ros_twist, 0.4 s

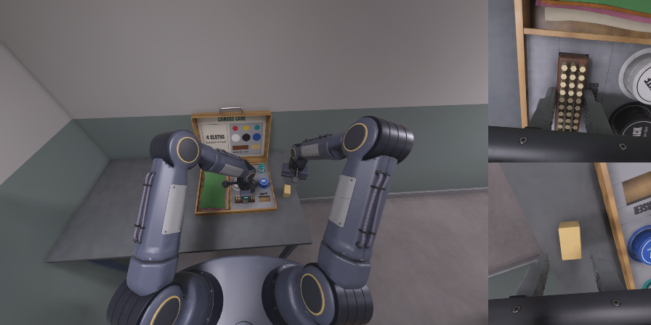R 499 -257 97, 0 0 -100, 25 97 0, 50. L 455 -28 46, 0 0 -100, 100 1 0, 31. Base. Head -3 49. Camera 52 -5 780, 66 -3 -75, -5 -100 0

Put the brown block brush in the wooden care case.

right_twist: {linear: {x: 0.000, y: 0.000, z: 0.000}, angular: {x: 0.00, y: 0.00, z: 0.00}}
right_gripper: {position: 0.050}
left_twist: {linear: {x: 0.000, y: 0.001, z: -0.015}, angular: {x: 0.00, y: 0.00, z: 0.00}}
left_gripper: {position: 0.026}
cmd_vel: {linear: {x: 0.000, y: 0.000}, angular: {z: 0.000}}
head: {pan: 0.00, tilt: 0.00}
